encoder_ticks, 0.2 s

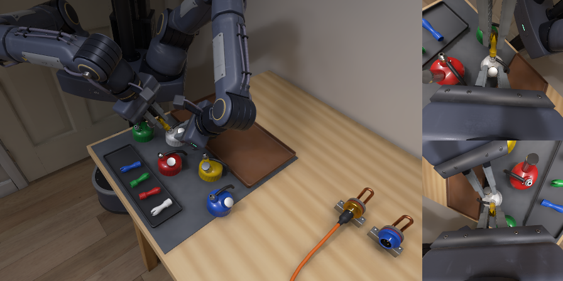R joints -7 78 71 65 -56 77 -167, 458 199 83, -22 45 -87, 76 -48 -44, 14. L joints 14 45 -2 70 7 96 -114, 460 254 50, -47 -51 -72, -88 31 36, 21. Torso joints 461. Camera 986 299 545, -71 5 -70, -1 100 8
1972,2935,2860,2788,1408,2924,143,14,2211,2558,2030,2849,2123,3138,757,21,461

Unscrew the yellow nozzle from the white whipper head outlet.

1973,2939,2864,2785,1409,2927,122,29,2211,2558,2029,2849,2122,3138,757,0,461
